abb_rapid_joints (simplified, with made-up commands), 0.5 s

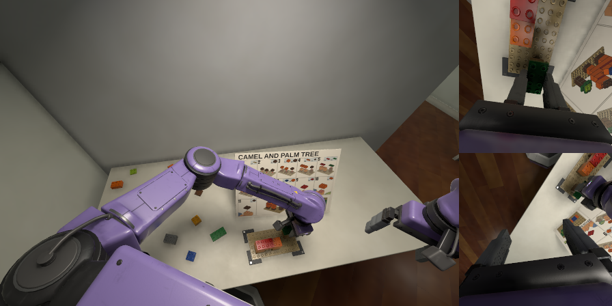R joints 152 80 36 132 67 109 -152, 369 -300 1086, 0 0 -100, 26 97 0, 94. L joints 77 -5 72 75 -76 -83 49, 409 -116 840, 1 0 -100, 86 51 0, 31. Torso joints 825. Base. Camera 122 28 1538, 61 23 -76, 35 -93 0
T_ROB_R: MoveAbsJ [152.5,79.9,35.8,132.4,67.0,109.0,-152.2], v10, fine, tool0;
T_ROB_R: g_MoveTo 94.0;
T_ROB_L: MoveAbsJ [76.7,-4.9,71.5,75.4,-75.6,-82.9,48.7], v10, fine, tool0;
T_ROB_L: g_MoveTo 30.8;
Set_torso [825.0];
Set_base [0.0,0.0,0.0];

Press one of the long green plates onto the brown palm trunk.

T_ROB_R: MoveAbsJ [152.5,79.8,35.9,132.3,67.1,109.0,-152.3], v10, fine, tool0;
T_ROB_L: MoveAbsJ [76.7,-5.0,71.1,75.2,-75.5,-82.3,48.5], v10, fine, tool0;
T_ROB_L: g_MoveTo 0.0;
